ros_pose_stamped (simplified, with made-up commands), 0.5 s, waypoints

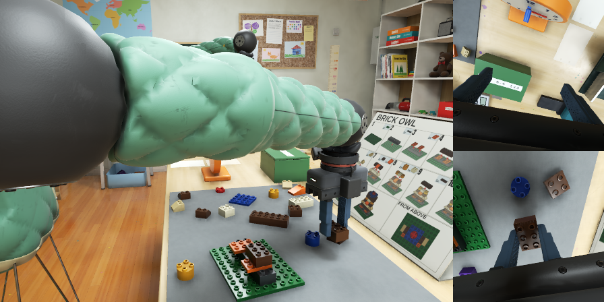R 793 -407 76, 1 0 -100, 99 15 1, 30. L 823 251 295, 0 0 -100, 0 100 0, 110. Camera 446 -894 358, 25 94 -22, 97 -26 -1
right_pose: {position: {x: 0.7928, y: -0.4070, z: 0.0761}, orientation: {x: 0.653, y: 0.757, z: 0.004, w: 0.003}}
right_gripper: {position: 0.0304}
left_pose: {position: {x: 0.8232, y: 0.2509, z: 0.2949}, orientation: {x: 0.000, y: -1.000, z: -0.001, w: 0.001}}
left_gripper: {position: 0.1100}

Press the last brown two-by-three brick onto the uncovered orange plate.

right_pose: {position: {x: 0.6549, y: -0.3761, z: 0.0972}, orientation: {x: 0.673, y: 0.740, z: -0.001, w: -0.001}}
right_gripper: {position: 0.0000}
left_pose: {position: {x: 0.8236, y: 0.2506, z: 0.2948}, orientation: {x: 0.000, y: -1.000, z: 0.000, w: 0.000}}
